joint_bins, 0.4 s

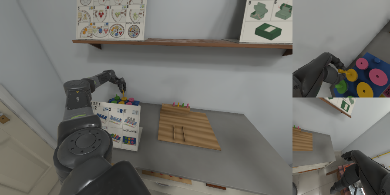R joints 126 50 -63 103 96 -115 55, 351 -233 588, 0 0 -100, 100 0 0, 96, tips 15 -12 123, 21 106 124, 4 106 125, -13 107 122, -28 104 102. L joints 75 87 -85 47 108 -47 -20, 365 790 188, -1 0 -100, -90 -43 1, 7, tips 15 -35 125, 24 -55 126, 7 -58 125, -10 -40 64, -21 -39 58. Torso joints 393. Base. Head 50 35. Camera 46 70 662, 52 63 -58, 77 -64 0

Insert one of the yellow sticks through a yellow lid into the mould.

128 128 128 128 128 128 128 255 128 128 128 128 128 128 128 128 128 128 128 128 128 128 128 104 120 122 118 159 149 112 8 128 128 128 128 128 128 128 128 128 128 128 128 128 128 128 128 128 128 128 128 128
